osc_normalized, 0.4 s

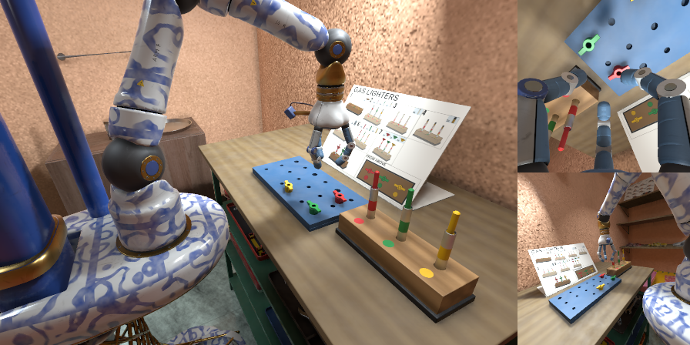R 486 -34 167, 0 1 -100, 94 33 0, 46, tips 0 -31 146, 27 16 146, -27 16 146. Base. Camera 102 -544 456, 33 83 -45, 92 -40 -6

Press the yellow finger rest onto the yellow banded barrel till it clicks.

[-0.090, 0.296, -0.161, -0.007, -0.002, -0.426, 0.35, 0.000, 0.000, 0.000, 0.000, 0.000, 0.000, 0.000, 0.000, 0.000, 0.000, 0.000, 0.000]
